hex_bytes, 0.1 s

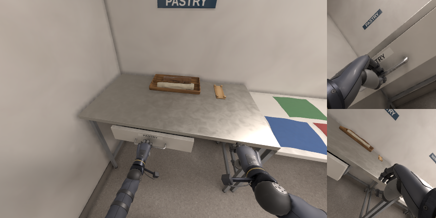R 301 507 289, 9 88 47, 17 -48 86, 28, tips 15 25 124, 21 68 125, 4 68 125, -13 69 121, -28 71 110. L -84 696 469, 15 64 75, -14 77 -63, 0, tips 15 -36 124, 20 -50 124, 4 -49 124, -12 -53 120, -28 -51 109. Base. Head 11 40. Camera 1450, 0 64 77, 100 0 0

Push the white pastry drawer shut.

800800800800800800B45800800800800800800800800800800800800800800800800800800800800800FFF800800800800800800800800800800800800800800800800800800800800
